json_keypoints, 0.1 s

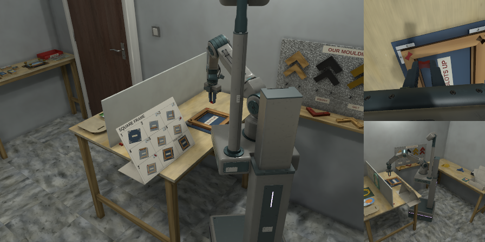R 626 156 101, 1 0 -100, -74 -68 0, 21. Base. Camera -1151 389 972, 87 -1 -50, -4 -100 -4
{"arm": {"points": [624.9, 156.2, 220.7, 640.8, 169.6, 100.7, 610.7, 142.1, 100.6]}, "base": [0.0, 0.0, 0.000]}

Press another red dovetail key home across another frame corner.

{"arm": {"points": [587.5, 108.0, 208.1, 597.1, 112.0, 88.1, 579.3, 102.9, 88.0]}, "base": [0.1, 0.0, 0.000]}
